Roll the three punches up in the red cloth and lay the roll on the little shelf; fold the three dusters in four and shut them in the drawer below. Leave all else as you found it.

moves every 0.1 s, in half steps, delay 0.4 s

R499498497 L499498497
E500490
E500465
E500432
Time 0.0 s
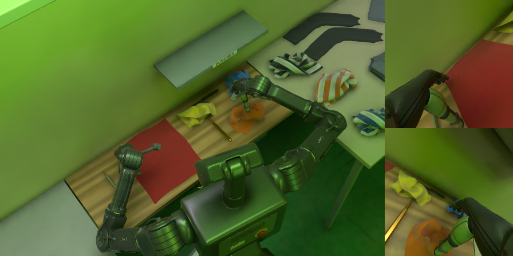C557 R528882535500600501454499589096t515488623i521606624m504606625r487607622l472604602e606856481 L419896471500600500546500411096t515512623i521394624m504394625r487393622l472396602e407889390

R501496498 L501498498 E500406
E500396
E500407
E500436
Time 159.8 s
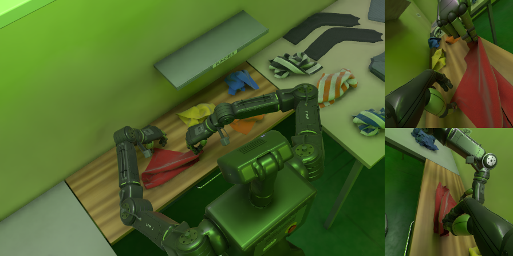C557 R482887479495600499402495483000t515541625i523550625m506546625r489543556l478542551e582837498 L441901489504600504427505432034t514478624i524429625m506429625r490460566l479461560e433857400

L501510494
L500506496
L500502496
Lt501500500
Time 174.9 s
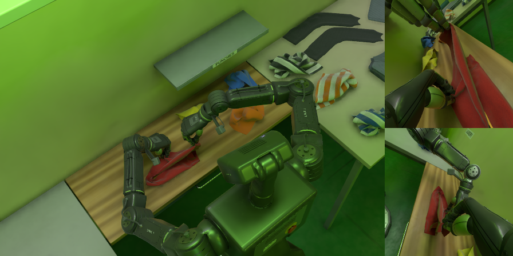C557 R480875482500600500402500478000t515541625i523550625m506546625r489543556l478542551e577831499 L448907484502600502427503432000t515463626i524451625m506451626r490460565l479461559e434863396

Ll500500498
Li497506498r499500497l500500498
Ll500500498
Lr500499497l500499498
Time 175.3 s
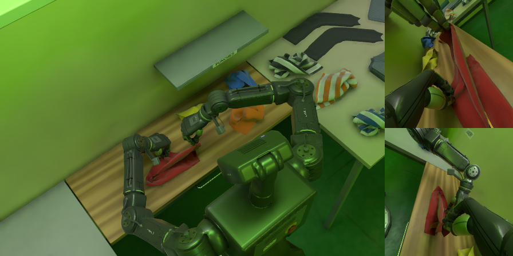C557 R480875482500600500402500478000t515541625i523550625m506546625r489543556l478542551e577831499 L448907485502600502427503432000t515463625i525452625m507451626r491460561l479460555e434863396

Lt502480493i497507497l500499498
Lr500499498
Lr499499499l500499499
hold
Lr500499499l500499499
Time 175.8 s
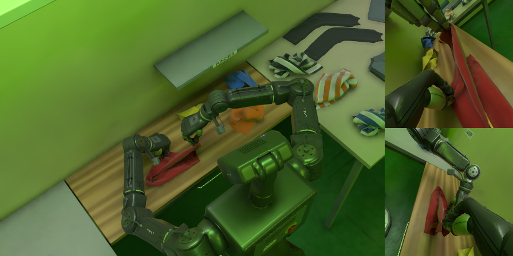C557 R480875482500600500402500478000t515541625i523550625m506546625r489543556l478542551e577831499 L448907485502600502427503432000t515463625i524452625m507451626r490459558l479460553e434863396

Lr500499499
Lr500499499
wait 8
L500496496
L499488493
L498478492
L497472489
L495470488
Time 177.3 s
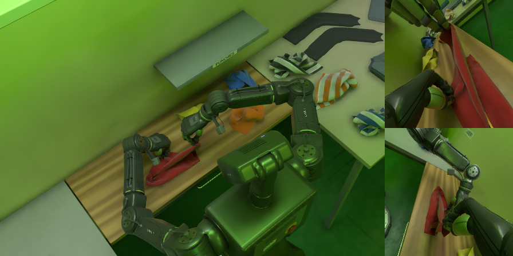C557 R480875482500600500402500478000t515541625i523550625m506546625r489543556l478542551e577831499 L448907484502600502427503432000t515463625i524451625m507451626r490457556l478458551e434863395

L497468489
L497468489
L497470489
L496474491
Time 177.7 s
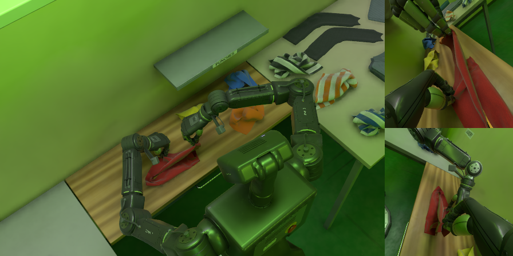C557 R480875482500600500402500478000t515541625i523550625m506546625r489543556l478542551e577831499 L447902483502600502427503432000t515463625i524451625m507451626r490457556l478458551e432862394

L498478492
L498482492
L498486495
L498490495
